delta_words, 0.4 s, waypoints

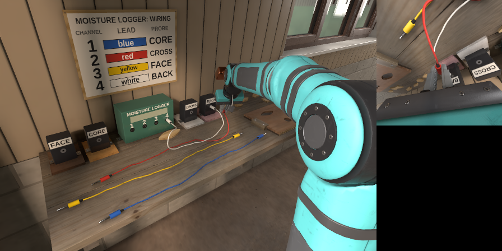R 170 429 867, -6 87 50, -99 0 -13, 12. Camera 540, 1 51 86, 100 -2 0

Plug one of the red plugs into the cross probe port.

R left 66 down 19 near 32 ccw 21 tipleft 1 close 12
